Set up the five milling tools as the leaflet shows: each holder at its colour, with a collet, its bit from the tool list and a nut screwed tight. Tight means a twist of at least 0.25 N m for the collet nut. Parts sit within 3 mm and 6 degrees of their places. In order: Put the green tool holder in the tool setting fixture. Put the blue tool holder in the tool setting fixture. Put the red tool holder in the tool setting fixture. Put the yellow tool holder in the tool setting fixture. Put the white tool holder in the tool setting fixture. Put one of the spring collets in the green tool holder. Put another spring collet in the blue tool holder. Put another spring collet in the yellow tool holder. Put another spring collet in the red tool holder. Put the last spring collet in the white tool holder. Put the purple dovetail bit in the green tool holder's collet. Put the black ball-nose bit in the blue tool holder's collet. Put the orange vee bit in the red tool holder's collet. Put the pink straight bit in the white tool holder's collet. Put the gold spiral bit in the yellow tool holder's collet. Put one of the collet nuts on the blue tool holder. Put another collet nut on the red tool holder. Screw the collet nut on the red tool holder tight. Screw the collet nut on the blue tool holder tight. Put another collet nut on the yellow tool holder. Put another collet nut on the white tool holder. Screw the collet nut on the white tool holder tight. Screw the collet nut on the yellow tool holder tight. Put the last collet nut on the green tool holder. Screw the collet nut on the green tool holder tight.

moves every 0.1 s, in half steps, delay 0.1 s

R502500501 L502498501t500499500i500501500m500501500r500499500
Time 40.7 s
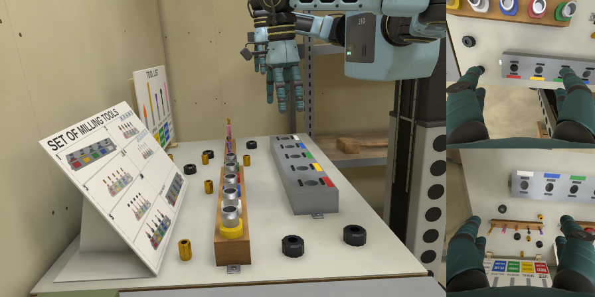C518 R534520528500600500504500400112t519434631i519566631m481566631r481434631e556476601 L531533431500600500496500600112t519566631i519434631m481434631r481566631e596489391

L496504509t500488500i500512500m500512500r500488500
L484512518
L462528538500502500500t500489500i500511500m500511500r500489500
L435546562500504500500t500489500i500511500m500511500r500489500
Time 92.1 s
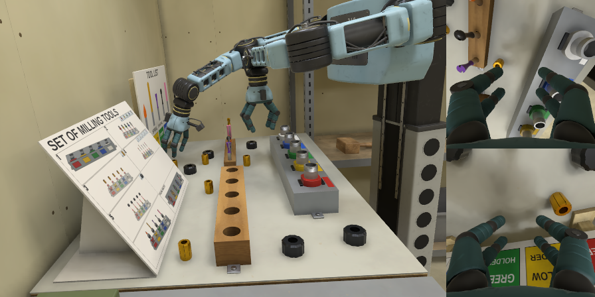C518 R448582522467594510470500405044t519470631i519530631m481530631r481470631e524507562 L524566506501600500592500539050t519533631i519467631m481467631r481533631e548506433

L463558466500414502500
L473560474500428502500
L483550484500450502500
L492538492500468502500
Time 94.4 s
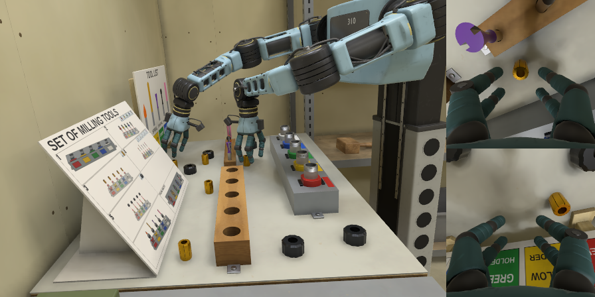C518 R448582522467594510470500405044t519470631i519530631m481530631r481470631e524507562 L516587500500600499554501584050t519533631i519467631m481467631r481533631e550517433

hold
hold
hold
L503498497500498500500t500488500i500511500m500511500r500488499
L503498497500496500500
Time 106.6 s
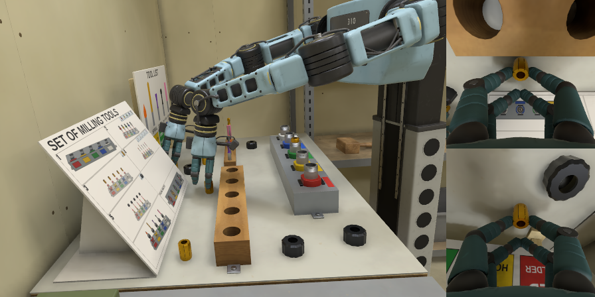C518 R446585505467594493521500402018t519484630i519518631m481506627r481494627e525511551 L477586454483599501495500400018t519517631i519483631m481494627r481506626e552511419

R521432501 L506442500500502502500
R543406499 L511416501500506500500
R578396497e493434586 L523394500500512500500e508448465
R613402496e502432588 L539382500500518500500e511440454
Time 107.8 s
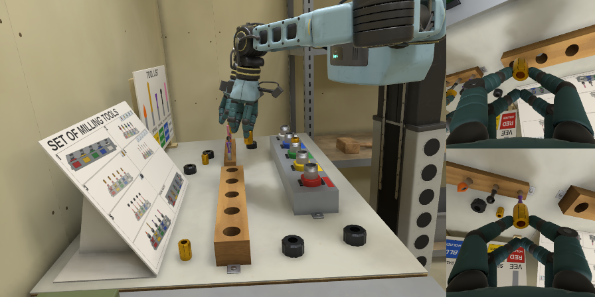C518 R505556502465593492521500402018t519484630i519518631m481506627r481494627e528491581 L513553453483598507462500408018t519517630i519483631m481493627r481505627e570494389

R671488492e489494474 L635508497499526496500e562502451
R665490493e486496452 L630512498499524496500e561506456
R647500494 L611520499500518498500e555508465
R621510496 L588526498500514498500
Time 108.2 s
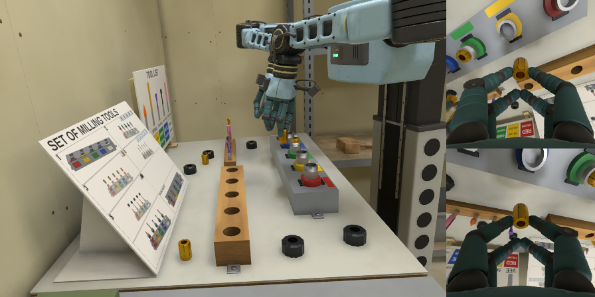C518 R533555500465594492521500402018t519484630i519518631m481506627r481494627e525490575 L535554453484598509449499414018t519517630i519483631m481493627r481505627e581494381

R582522498 L556530500
R547526498 L529526501
R523520500 L513518503
L505508503501502498500
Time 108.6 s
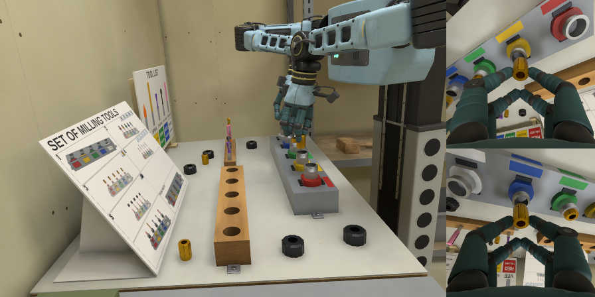C518 R544558500466594493521500402018t519484630i519518631m481506627r481494627e524493568 L542559452485598509446500416018t519517630i519483631m481493627r481505627e584496380

L502502501
R502500501
hold
L502498501
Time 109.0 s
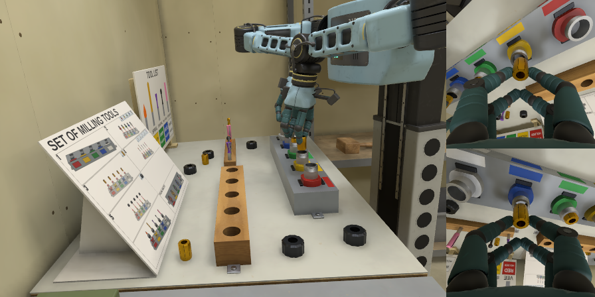C518 R544559500467594493521500402018t519484630i519518631m481506627r481494627e524493568 L542560452486598510446501416018t519517630i519483631m481493627r481505627e585497379

hold
hold
R500500502
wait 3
R500500500 L501500504
R500504500 L501500506498500500500
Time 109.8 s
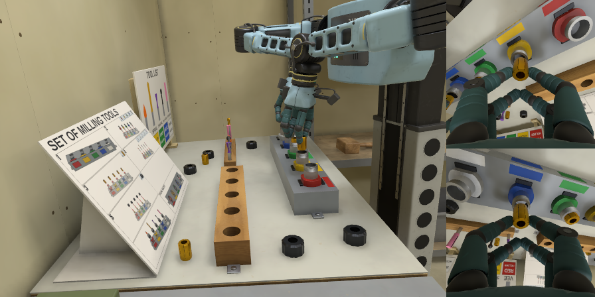C518 R544559500467594493521500402018t519484630i519518631m481506627r481494627e524493568 L542560452486598510446501416018t519517630i519483631m481493627r481505627e585497380

R500508500
R500512500 L503502503
R502518501 L503506503
R502522501 L503512503
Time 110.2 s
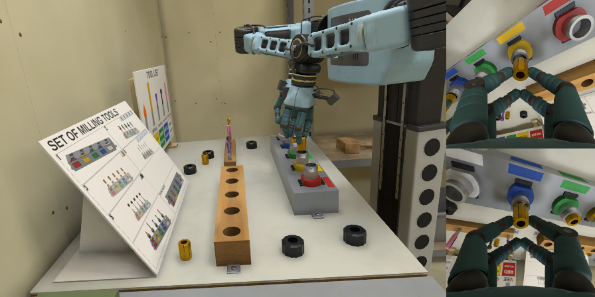C518 R543562499467594493521500402018t519484630i519518631m481506627r481494627e524494568 L542560453485599509446500416018t519517630i519483631m481493627r481505627e584497380

R502522501 L502518501
R502520501 L502522501
R503514503 L502524501
R503510503 L502522501
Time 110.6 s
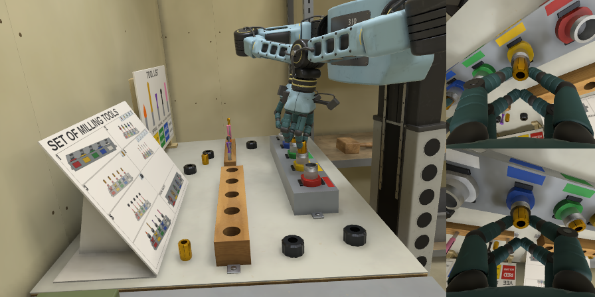C518 R544565500467594493521500402018t519484630i519518631m481506627r481494627e524496567 L542564453486599509446500416018t519517630i519483631m481493627r481505627e583498380

L504516499
L504510499
hold
hold
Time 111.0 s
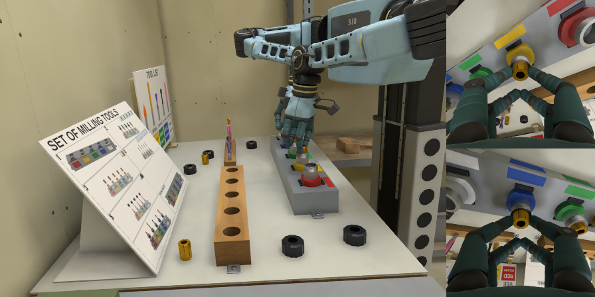C518 R544566500467594492521500402018t519484630i519518631m481506627r481494627e524497567 L542566453486599509446500416018t519516630i519483631m481493627r481505627e584499380

hold
Rt500509498i500484494m500494498r500506498 L500500502500502500500t500491497i500516494m500506498r500495498
R502500501500502500500t500503499i500494498m500498499r500502499 Lt500497499i500506498m500502499r500498499
Rt500499500i500501500m500501500r500499500 L502500501500502500500t500501500i500499500m500499500r500501500
R502496501t500497500i500503500m500503500r500497500 L502496501t500503500i500497500m500497500r500503500
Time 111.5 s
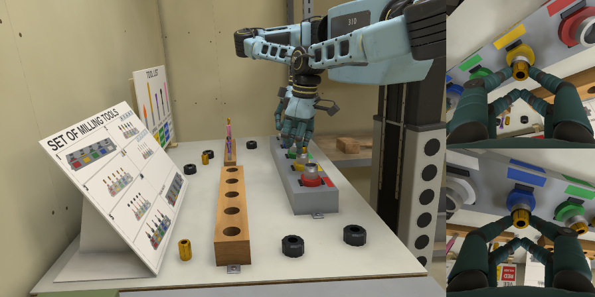C518 R544566500467594493521500402019t519483631i519518631m481507627r481494627e524497567 L542567453486599510445500416019t519517631i519482631m481493628r481506627e584500380

R502482501t500495500i500505500m500505500r500495500 L502480501t500505500i500495500m500495500r500505500
R500468502500498498500t500485500i500514500m500518503r500482503 L500462502498498499500t500515500i500486500m500482502r500519503
R500460500503498489500t500489500i500511500m500519503r500481503 L500448502491498490500t500511500i500489500m500481503r500520503
R498460500506498476500i500507500m500517503r500483503 L499442504484498479500t500507500m500484503r500517503
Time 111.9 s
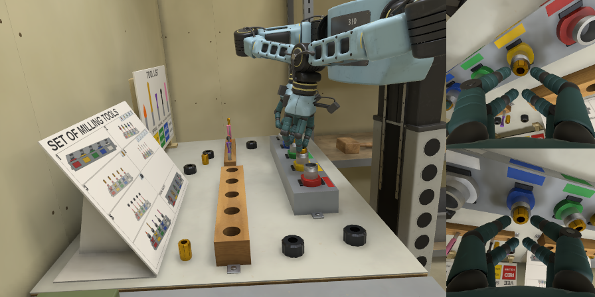C518 R544562500468595493521500402042t519471631i519529631m481520630r481480630e524495568 L542561453487599508446500416042t519530631i519471631m481479629r481520629e583498380

R496462501509500461500r500490501 L499448504483498475500m500491502r500510502
R496462501511500452500m500506501r500494501 L499458504486500479500m500495501r500506501
R498466500508500457500e505488521 L501474504493500487500m500497500
R500472500506500467500e503492512
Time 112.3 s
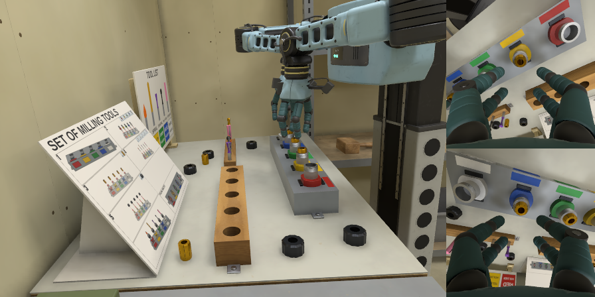C518 R543555500492600498521500402045t519469631i519531631m481530631r481470631e525493573 L542554453499600500446499416046t519531631i519469631m481470631r481530631e576494384

hold
R502492500
hold
hold
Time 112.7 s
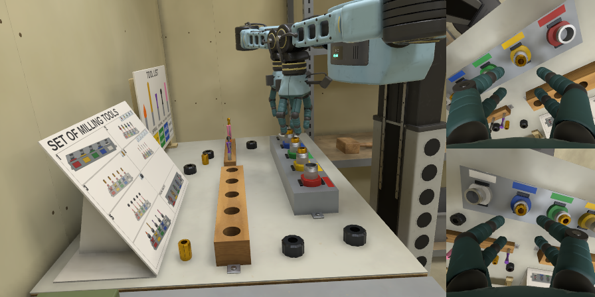C518 R543553500500600500521500402045t519469631i519531631m481531631r481469631e525492573 L542554453500600500446500416046t519531631i519469631m481469631r481531631e576494385

hold
B500503498
B499512492
B499524484
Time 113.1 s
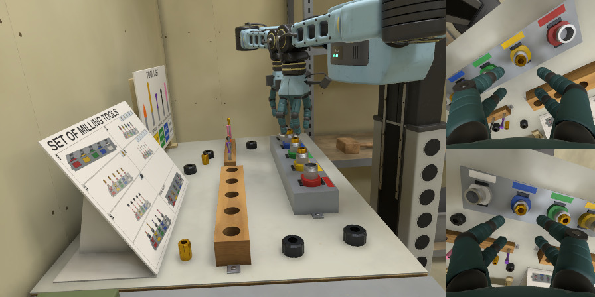C518 R544553499500600499520499402045t519469631i519531631m481531631r481469631e526492572 L542553452500600499445499417046t519531631i519469631m481469631r481531631e575494383

B499536475
B498546469
B498554464
B499558461
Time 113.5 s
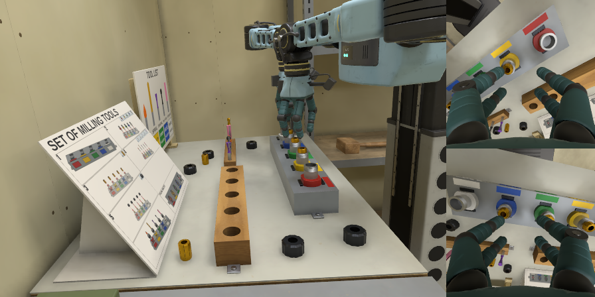C518 R548553487500600500512500401045t519469631i519531631m481531631r481469631e537492562 L542554441500600500438500422046t519531631i519469631m481469631r481531631e569494369

B499558461
B498555463
L500498502 B498550466
B499542471
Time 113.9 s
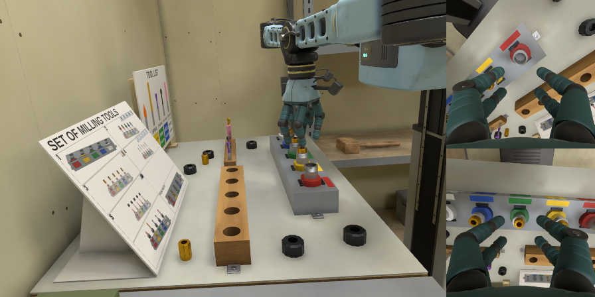C518 R551553471500600500500500400045t519469631i519531631m481531631r481469631e549492548 L540554426500600500429500429046t519531631i519469631m481469631r481531631e559494353

B499531479
B499519487
hold
hold
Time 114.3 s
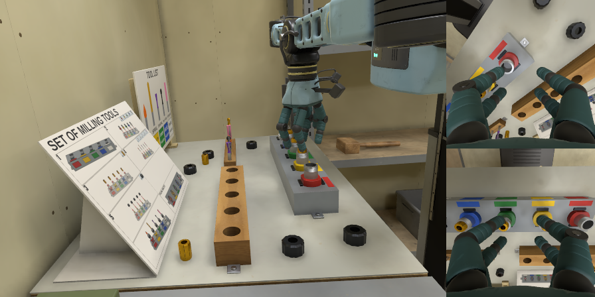C518 R552553465500600500496500400045t519469631i519531631m481531631r481469631e553492542 L539553421500600500426500432046t519531631i519469631m481469631r481531631e554493347

hold
hold
hold
hold
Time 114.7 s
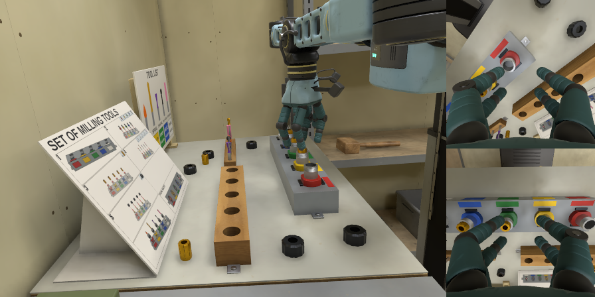C518 R552553466500600500496500400045t519469631i519531631m481531631r481469631e553492542 L539553421500600500426500432046t519531631i519469631m481469631r481531631e555494347

hold
hold
R488502511t500501500i500499500m500499500r500501500 L491502496500498500500t500499500i500501500m500501500r500499500
R470506520500502502500 L476506486500496502500t500497500i500506499m500505499r500495499
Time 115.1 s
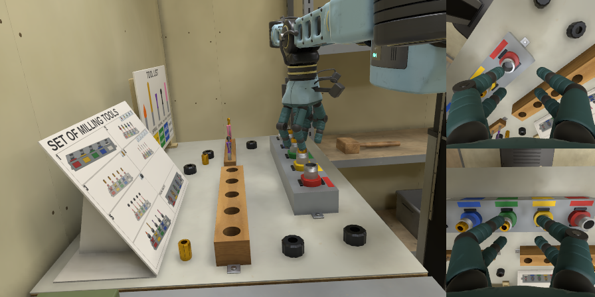C518 R551554467500600500496500400045t519470631i519530631m481530631r481470631e553492542 L538554420500600500427500432045t519530631i519469631m481470631r481530631e555494346

R438512540500504502500 L447516470502488501500t500499500i500502500m500501500r500499500
R409518558501506504500 L423522458503482503500
R387522574500510506500 L399528445503472505500i500498500
R375524583500512508500 L389532437504466507500
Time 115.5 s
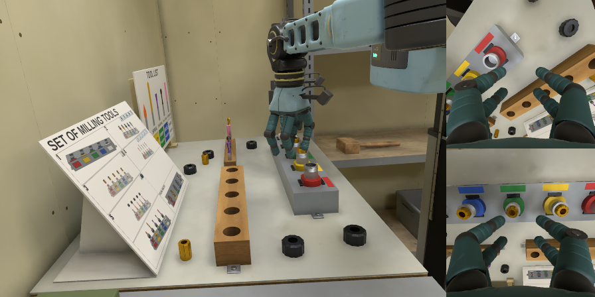C518 R538556475499600500493500400044t519470631i519530631m481530631r481470631e557494549 L527557414499600501434500425043t519529631i519471631m481471631r481529631e557495344

R367526587501514510500e519506528 L384534432504462509500r500501500
R365526588503514512500e511502518 L381534431504458509500
R363526588503514512500 L382534433505456511500
R363526588503514514500 L382534435505454511500e487508514
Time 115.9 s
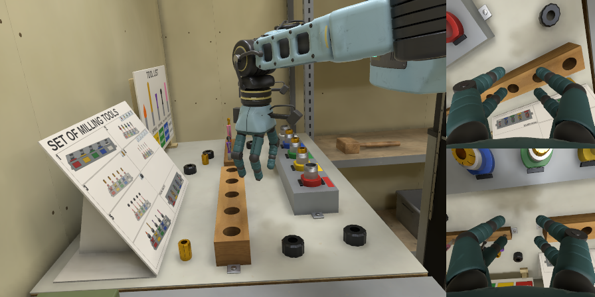C518 R514561490494600501485500401044t519470631i519530631m481530631r481470631e560495552 L506563403495600504453501412044t519530631i519470631m481471631r481530631e558498343

R363526588503516514500 L382534435503456512500
R365528588503516514500 L382532433501456512500
R367534587503514512500 L382534435501458512500
R372542582503512512500 L385536436501462512500
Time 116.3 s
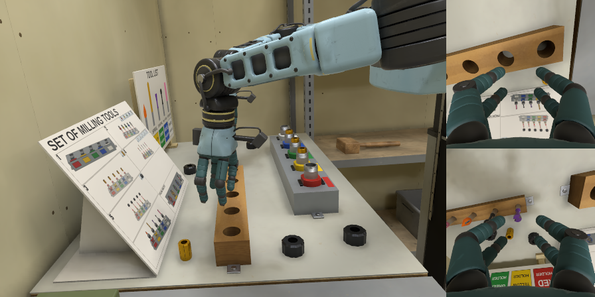C518 R491566505488599503476500403044t519470631i519530631m481530631r481470631e557498549 L485569392489599503478501403044t519530631i519470631m481471631r481530631e554500348

R388554572502510510500e469530442 L399540443501468510500
R411562557502508510500e468532438 L418542453499476511500
R443556537502506508500 L447540468498484509500
R472544519 L471532483500490506500
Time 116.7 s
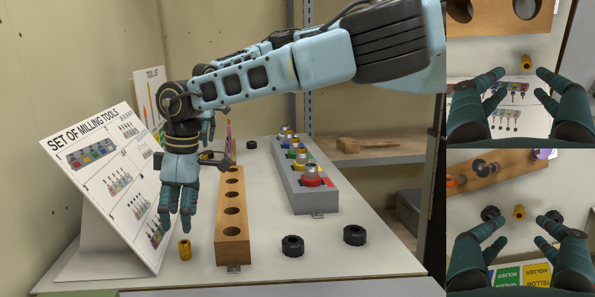C518 R473577516485599505471500404044t519470631i519530631m481530631r481470631e552504539 L469578383484599501494500400044t519530631i519470631m481471631r481530631e549505356

R491526506 L488518495
hold
hold
R502500500
